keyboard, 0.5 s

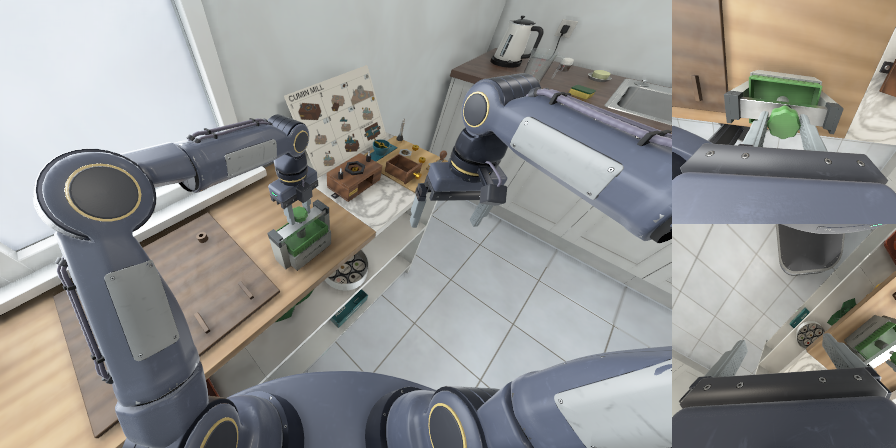R 214 379 340, 0 100 0, -100 0 -2, 110. L -97 497 466, 0 100 0, 68 0 74, 44. Base. Camera 643, 0 76 66, 100 0 0

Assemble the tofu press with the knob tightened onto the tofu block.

L> e58 z11
